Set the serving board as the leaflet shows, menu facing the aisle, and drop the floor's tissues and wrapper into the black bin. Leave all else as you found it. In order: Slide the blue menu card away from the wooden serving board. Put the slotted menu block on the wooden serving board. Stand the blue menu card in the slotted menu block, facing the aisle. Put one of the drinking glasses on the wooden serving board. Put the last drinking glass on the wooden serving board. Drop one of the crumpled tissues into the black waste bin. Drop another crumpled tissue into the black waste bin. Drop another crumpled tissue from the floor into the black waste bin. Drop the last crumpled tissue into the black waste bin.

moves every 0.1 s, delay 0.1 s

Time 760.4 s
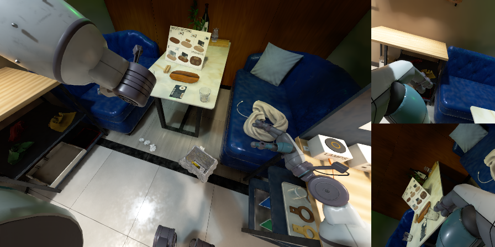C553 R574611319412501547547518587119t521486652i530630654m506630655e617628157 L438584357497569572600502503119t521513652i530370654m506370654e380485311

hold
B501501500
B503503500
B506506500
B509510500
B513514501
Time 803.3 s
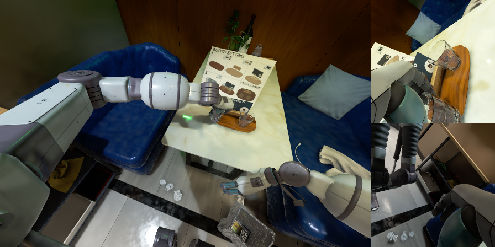C553 R560669281484597521403489477094t521500653i530615654m506615654e662573204 L555634372494594534406506465065t521489653i530405655m506403655e420572339

L525499504
L516505502
L508509502
L504511501
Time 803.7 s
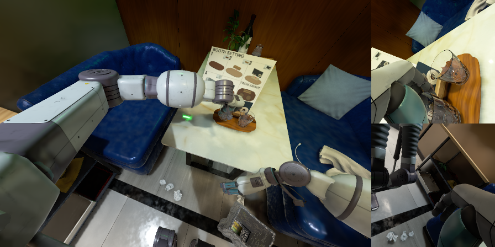C553 R560669281484597521403489477094t521500653i530615654m506615654e662573204 L564636374493594534407506465065t521489653i530405655m506403655e428573340

L501511501
L500509500
L499505499
hold
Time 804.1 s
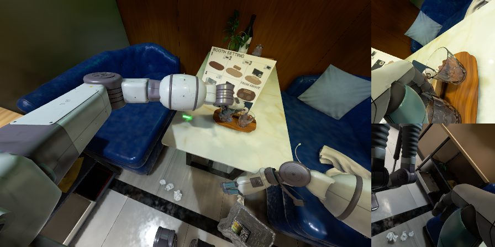C553 R560669281484596521403489477094t521500653i530615654m506615654e662573204 L564639374494594535407507465065t521489653i530405655m506403654e429575340

L500501500t502487500m500504499
hold
L500501500t501490500i500507499m500503499
Lt500496500i500502500m500501500
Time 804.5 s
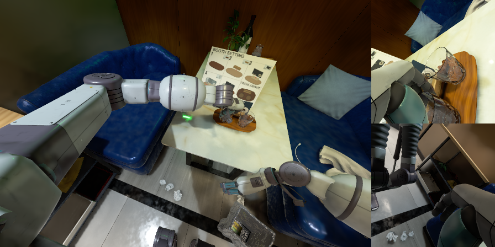C553 R560669281484596521403489477094t521500653i530615654m506615654e662573204 L564639374494594535407507465068t521491653i530404655m506402654e429576340

L500500500t499500500i500499500m500499500
hold
L500499500t500501500i500499500m500499500
Lt500501500i500499500m500498500
L500498500t500503500i500497500m500496500
L500495499t500506500i500491500m500491500
L501490497t500508500i500486500m500489500
L502480493t500505500
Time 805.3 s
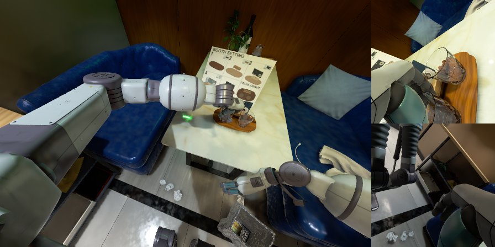C553 R560669281484596521403489477094t521500653i530615654m506615654e662573204 L564638373494594535407507465079t521495653i530397655m505395654e428575340

L501472488t500501500
L493469478498501498500t500498500
L483476469495502496500t500497500
L472489462493503493500t500497500
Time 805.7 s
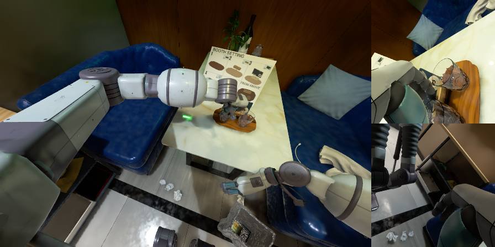C553 R560669281484596521403489477094t521500653i530615654m506615654e662573204 L562627366496594533406508465089t521498653i530389655m505389654e423570340

L465503459492504491500
L461513457491505491500
L462513457491505491500
L462513457491505491500
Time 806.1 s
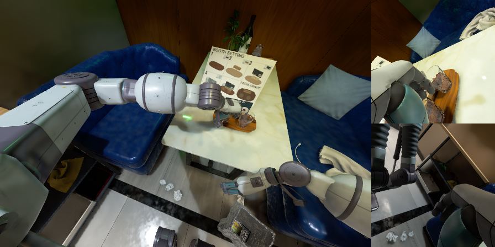C553 R560669281484596521403489477094t521500653i530615654m506615654e662573204 L547629347511597522406517471086t522496653i530389655m505389654e402575332

L462513457491505491500
L462513457491505491500
L462513457491505491500
L461515458491505491500
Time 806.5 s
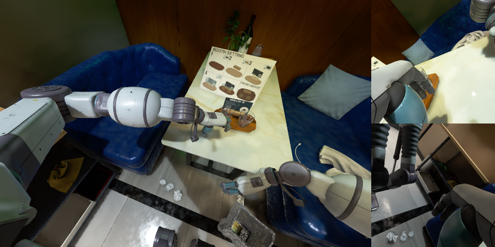C553 R560669281484596521403489477094t521500653i530615654m506615654e662573204 L532634329524597510407526475086t522496653i530389655m505389654e380579319

L461516459491504491500
L461519461491503492500e457492465
L461522463491503494500e461490466
L460527467491502495500e465490467
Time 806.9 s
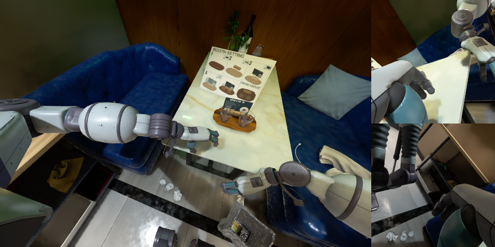C553 R560669281484596521403489477094t521500653i530615654m506615654e662573204 L517641312535594497409534476086t521495653i530389655m505389654e362577304

L460531470492500496500e468491468
L460534475493498497500e473492470
L461537478493498499500e478494473
L462541482493497501500e481496476
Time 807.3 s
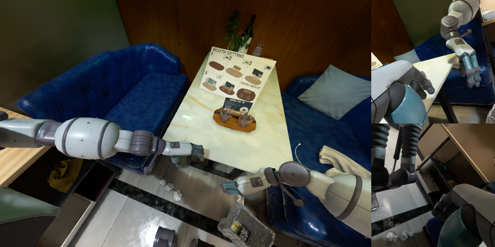C553 R560669281484596521403489477094t521500653i530615654m506615654e662573204 L501655301540591489411535471086t522495653i530389655m505389654e350575291

L463542486494496502500e485499478
R500500500 L463543490495495502500e487500479
L462543494495494502500
L461542498495493503500
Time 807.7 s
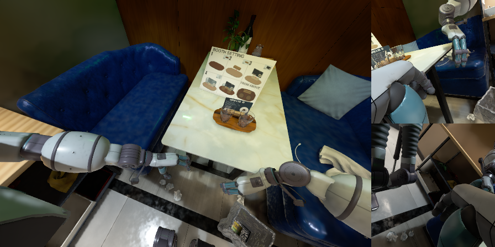C553 R560669281484596521403489477094t521500653i530615654m506615654e662573204 L487671297539591485412532464086t521495653i530389655m505389654e344574282

L462542501496492504500
L461541506496491504500
L460541509497491504500
L461539514498490504500
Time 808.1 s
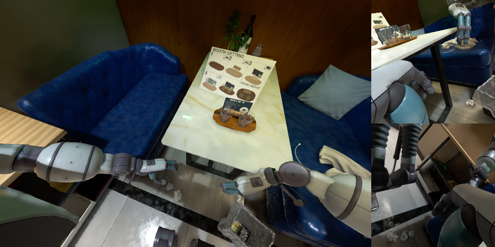C553 R560669281484596521403489477094t521500653i530615654m506615654e662573204 L471688298537591483416525451086t521495653i530389655m505389654e341576275

L461538516498489504500
L461537520498489504500
L461536522498489504500
L462536523498489505500
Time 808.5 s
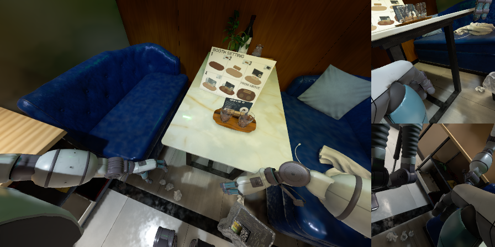C553 R560669281484596521403489477094t521500653i530615654m506615654e662573204 L453706306535593485424518437086t521495653i530389655m505389654e340580269

L462536523498488505500
L465533522499489504500
L469529519499491504500
L477521515499493503500
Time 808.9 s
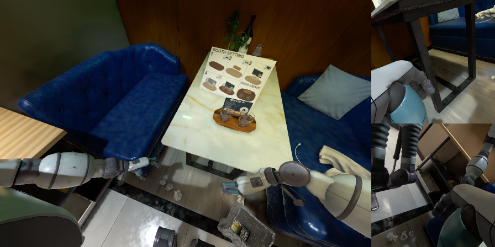C553 R560669281484596521403489477094t521500653i530615654m506615654e662573204 L440718314532594487433513427086t521495653i530389655m505389654e341585266

L484515509500495502500
L492508505
L497503502500499501500
hold
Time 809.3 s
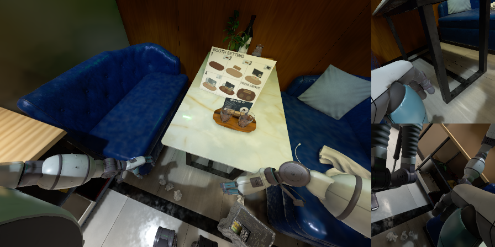C553 R560669281484596521403489477094t521500653i530615654m506615654e662573204 L434723318531594489437511423086t521495653i530389655m505389654e341587265

hold
B499499499
B494495489
B485488473
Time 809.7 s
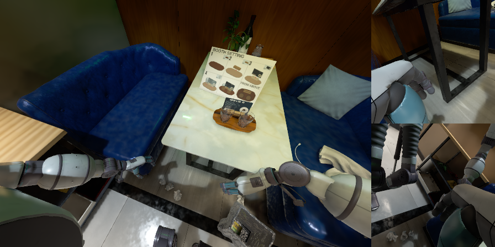C553 R561669281484597520403489477094t521500653i530615654m506615654e662573203 L434724317531594488437510423086t521495653i530389655m505389654e342587264

B476481454
B469476442
B466475437
B468476442
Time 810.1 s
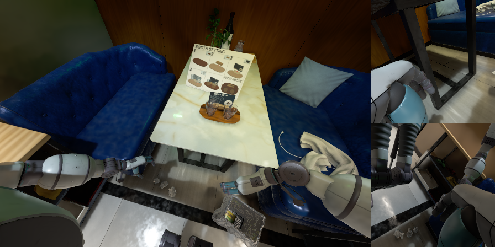C553 R560669281484597521403489477094t521500653i530615654m506615654e661573204 L433723318530595488437511423086t521495653i530389655m505389654e341587265

B475481454
B485489473
hold
hold
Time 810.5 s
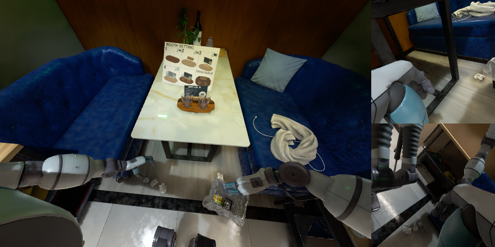C552 R560669281483596521403488477094t521500653i530615654m506615654e661573205 L433723318530595489437511423086t521495653i530389655m505389654e340588266

hold
hold
hold
hold
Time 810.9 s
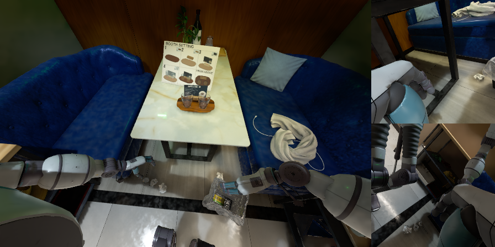C553 R560669281484597521403489477094t521500653i530615654m506615654e662573204 L434723318530595488437511423086t521495653i530389655m505389654e341587264

hold
hold
R500501500 L500501500
R500503499e499506498 L500503499e500503500
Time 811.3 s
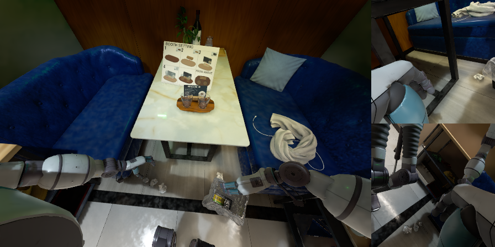C553 R560669281484596521403489477094t521500653i530615654m506615654e662573204 L434723318530595488437511423086t521495653i530389655m505389654e341587264

R500507499e499513495 L500507499e500507499
R499512499e498519494 L500512499e500512499
R500515500e499522495 L500515499e500515499
R500518500e499525496 L500518499e499518499
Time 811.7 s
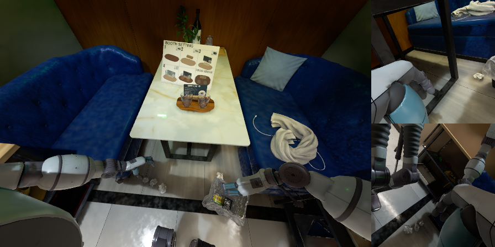C553 R560670279484597520403489477094t521500653i530615654m506615654e661576201 L433724316530595488437510423086t521495653i530389655m505389654e341588263

R500521500500500500500e499527496 L500521499e499522499
R500525500e498529496 L500525500e501524500
R500528500e497530497 L500528501e503526501
R500527500e498528497 L500526501e502525501
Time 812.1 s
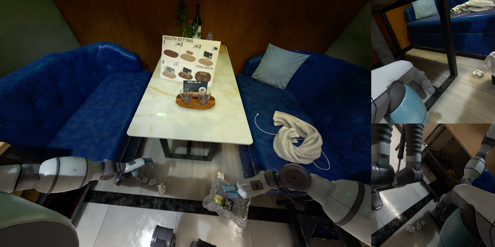C553 R560670277484597520403489477094t521500653i530615654m506615654e660580198 L433724314530595488437510423086t521495653i530389655m505389654e341589262

R500523500e499526498 L499523500e500522499
R500521500500500500500e499525498 L499522500e500522499
R499520500e500524499 L499521499e500521499
R499522500e500524499 L500521500499500500500e500521500
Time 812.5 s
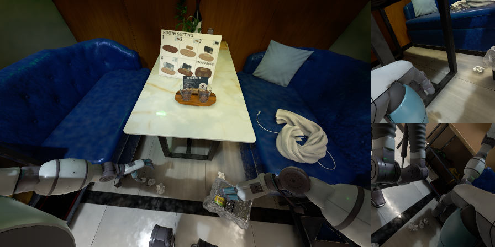C553 R559671275484597520403488477094t521500653i530615654m506615654e659581195 L432725312530595488437511423086t521495653i530389655m505389654e341589260

R500522501e500524499 L500522500e500522500
R500523500e500525499 L500523501e501523500
R500522500e500524499 L500522500e500522500
R500523500e500524499 L500522500e500522500
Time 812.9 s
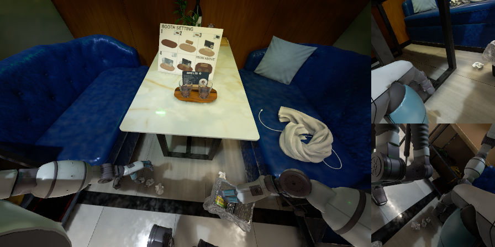C553 R558671273484597520403488477094t521500653i530615654m506615654e658581192 L431725309530594487437510423086t521495653i530389655m505389654e340588257

R501522500e500523499 L500522500e500522500
R500521500e500523499 L500522500e500522500
R500520500e501522500 L500521500e499521500
R500523500e501524500 L501522500e499523500
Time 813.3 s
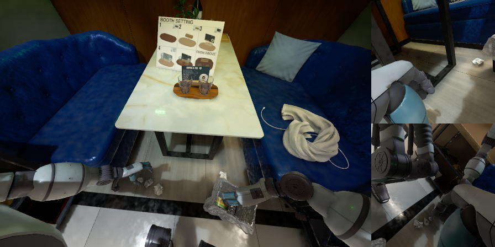C553 R558670270484597520403488477094t521500653i530615654m506615654e658582189 L431725307530594487437510423086t521495653i530389655m505389654e339589255

R500524500e501525500 L500523500e500524500
R500523500e501525500 L500523500e500523500
R500522501e501524500 L500523500e500523500
R500522500e501524500 L500522500e499522500
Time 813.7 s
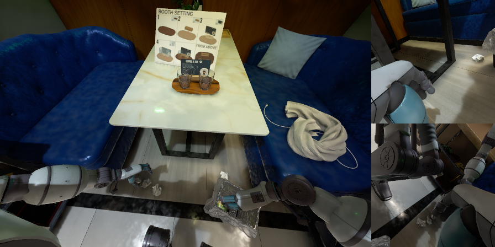C553 R557669267484597520403488477094t521500653i530615654m506615654e657582186 L430724304530594487437510423086t521495653i530389655m505389654e338588252

R500523500e501524500 L500522500e499523500
R500522500e501524500 L500522501e499523500
R500521500e502523501 L500521500e499522500
R500522500e502523501 L500522501e499523500
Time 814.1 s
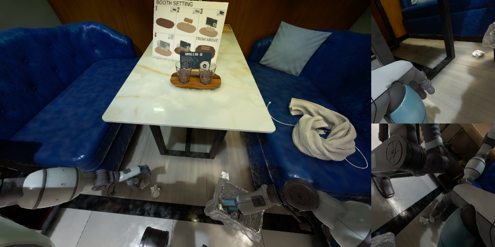C553 R556668264484597520403488477094t521500653i530615654m506615654e657581183 L429722300530594487437510423086t521495653i530389655m505389654e337586249

R500522500e502523501 L500522501e499523500
R500522500e501524501 L501523501e500523500
R501520501e502522501 L500521500e499521500
R500522500e502523501 L500521500e499522500
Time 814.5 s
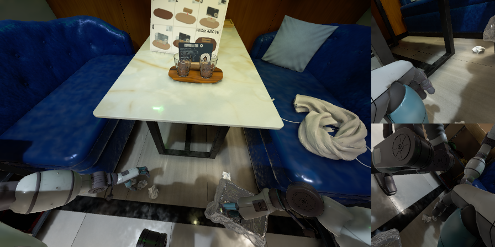C553 R555665260484597520403488477094t521500653i530615654m506615654e656578179 L428720296530594487437510423086t521495653i530389655m505389654e336583245

R500522501e502523501 L500521501e499522500
R500522500e501523500 L501522501e500523500
R500520500e501521500 L501520501501500500500e500521499
R500518500e501520500 L500519501e500520499
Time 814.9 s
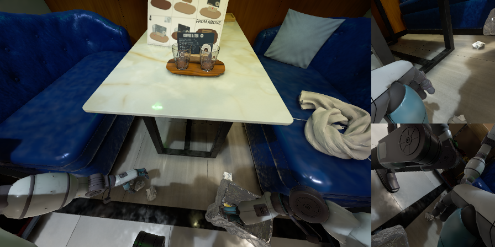C553 R554664257484597520403488477094t521500653i530615654m506615654e656578176 L427718294530594487437510423086t521495653i530389655m505389654e335583242

R500516501e501519500 L500516501e499517499
R500513501e502517499 L500513500e498515499
R500510500e501513499 L500509501e498511499
R500505500e500508498 L500506500e499506499
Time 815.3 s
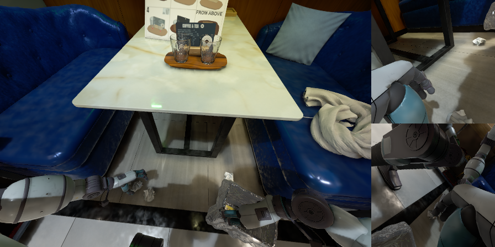C553 R553661254484597520403488477094t521500653i530615654m506615654e656575173 L427715291530595488437510423086t521495653i530389655m505389654e333579239

R500502500501500500500e499503497 Le500502500
hold
hold
hold
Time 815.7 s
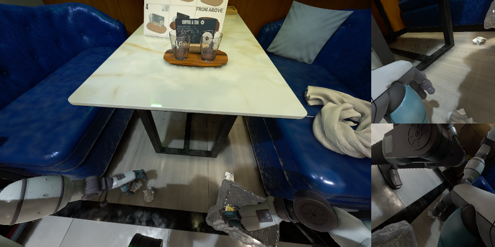C553 R553661254484596521403489477094t521500653i530615654m506615654e656576173 L427715291530595488437510423086t521495653i530389655m505389654e333579239

L506506494t500498500i500502500m500503500
L514511488500499500500t500494500i500505500m500506500
L522518481500498500500t500491500i500509500m500509500
L524523479500498500500t500490500i500510500m500505500
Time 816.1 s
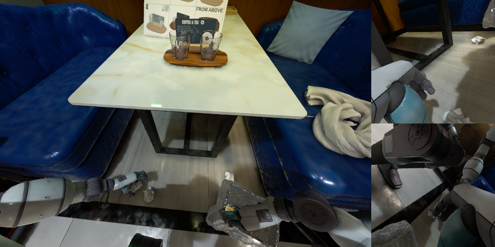C553 R553661254484596521403489477094t521500653i530615654m506615654e656576173 L430718288531594488438510422079t522492653i530392655m505393654e335586233

L520533482500498500500t500496500i500504500m500505500
L513539489t500497500i500504500m500504500
L506537495t499500500i500501500m500501500
L502531498t500494500i500506500m500502500
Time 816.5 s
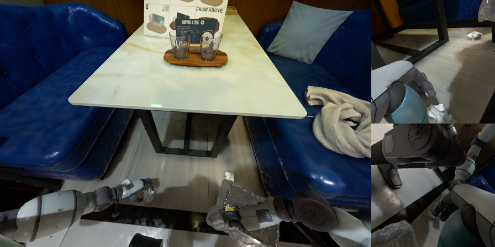C553 R553661254484596521403489477094t521500653i530615654m506615654e656576173 L438732282531594489440510421065t522485653i530400655m506400654e343600227

L500524500t500499500i500501500m500501500
L500518500t500497500i500503500m500502500
L499509501t500501500i500498500m500501500
hold
